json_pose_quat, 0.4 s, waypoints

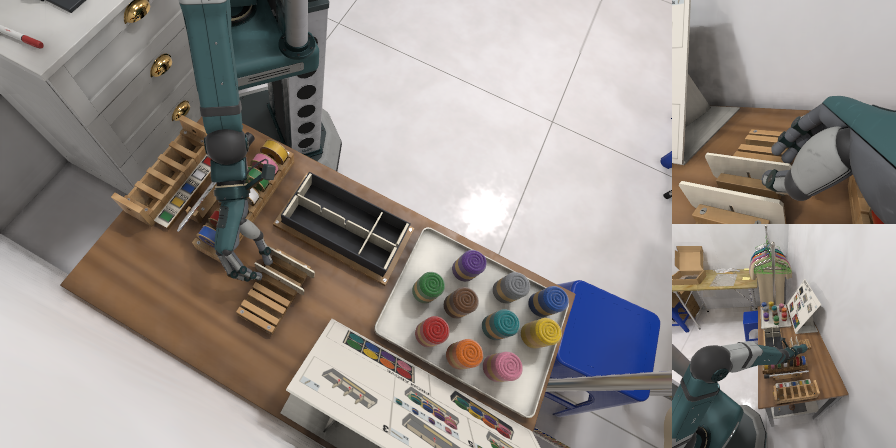R 194 680 852, -36 64 -68, 83 55 9, 20, tips 15 30 124, 21 64 126, 4 65 125. Base. Camera 193 927 1632, -20 -33 -92, -93 37 7
{"arm": {"position": [0.194, 0.680, 0.852], "rotation": [0.332, -0.417, -0.817, -0.222], "gripper": 0.020, "thumb": [0.015, 0.030, 0.124], "index": [0.021, 0.064, 0.126], "middle": [0.004, 0.065, 0.125]}, "base": [0.000, 0.000, 0.000]}

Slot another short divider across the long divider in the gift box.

{"arm": {"position": [0.195, 0.679, 0.844], "gripper": 0.005, "thumb": [0.015, 0.037, 0.124], "index": [0.021, 0.053, 0.125], "middle": [0.004, 0.056, 0.125]}}
